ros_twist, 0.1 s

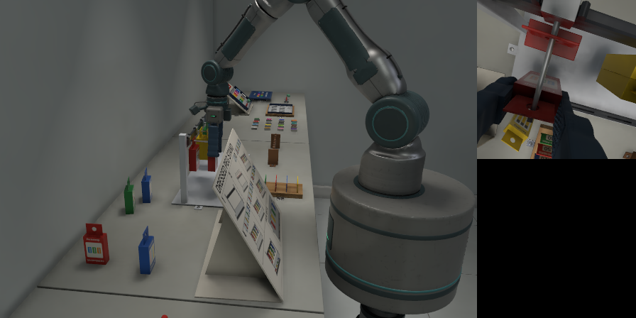R 555 -178 156, 2 0 -100, 15 -99 0, 49. Base. Camera 127 1090 611, 25 -90 -34, -96 -27 1

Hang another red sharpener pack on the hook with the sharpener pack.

twist: {linear: {x: 0.074, y: 0.010, z: -0.009}, angular: {x: 0.00, y: 0.00, z: 0.00}}
gripper: {position: 0.039}
cmd_vel: {linear: {x: 0.000, y: 0.000}, angular: {z: 0.00}}
